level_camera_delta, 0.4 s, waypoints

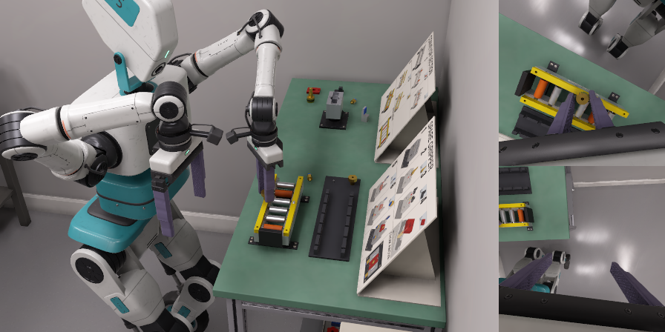R -173 811 1021, 0 100 0, -40 0 -92, 128. L -1 1017 1342, 0 100 0, -38 0 92, 32. Base. Camera 1956, -3 57 82, 100 5 0

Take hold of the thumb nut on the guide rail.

R500500500 L500500500500490500468 B500500500
